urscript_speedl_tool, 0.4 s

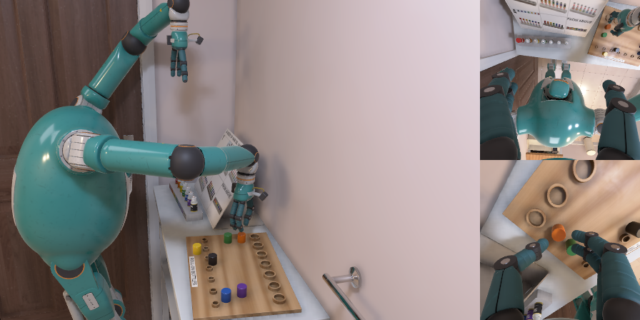R 24 645 1275, -4 100 -5, -50 -6 -86, 34, tips 0 -26 146, 12 25 147, -12 25 147. L -202 195 1501, 0 100 0, 33 0 -94, 126, tips 0 75 145, 12 -74 147, -12 -74 147. Base. Camera 723, 1 32 95, 100 -3 0

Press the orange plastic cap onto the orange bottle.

speedl(in_tool([0.000, -0.003, 0.007, 0.00, 0.00, 0.00]), a=5) # right
rq_move(186) # right
set_thumb([0.000, 0.000, 0.000]) # right
set_index([0.000, 0.000, 0.000]) # right
set_middle([0.000, 0.000, 0.000]) # right
speedl(in_tool([0.000, 0.000, 0.000, 0.00, 0.00, 0.00]), a=5) # left
rq_move(0) # left
set_thumb([0.000, 0.000, 0.000]) # left
set_index([0.000, 0.000, 0.000]) # left
set_middle([0.000, 0.000, 0.000]) # left
set_base([0.000, 0.000, 0.000])
